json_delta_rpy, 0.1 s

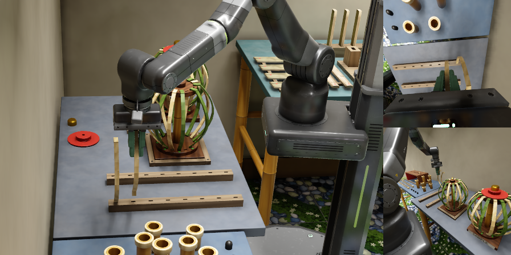R 535 452 961, 1 -5 -100, 98 18 0, 10. Base. Camera 410 1807 1742, 0 -89 -46, -100 -2 5

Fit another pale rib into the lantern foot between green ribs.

{"arm": {"position": {"x": -10.0, "y": -12.9, "z": 6.4}, "rotation": {"roll": 0.0, "pitch": 0.0, "yaw": 1.0}, "grip": 0.00}}
